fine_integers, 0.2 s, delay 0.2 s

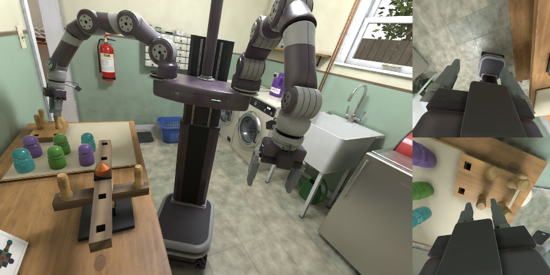R 116 -700 927, 19 -10 -98, -51 -86 0, 42. L 514 251 1039, 0 0 -100, 0 -100 0, 94. Base. Camera 932 73 1351, -89 -2 -45, -10 98 15
11558,-70011,92717,29653,-8053,3201,4228,51449,25057,103871,-31412,1,29,9400,0,0,0

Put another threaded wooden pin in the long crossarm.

11668,-69961,89537,29596,-8007,3095,4228,51454,25030,103883,-31405,1,31,9400,2,-5,5
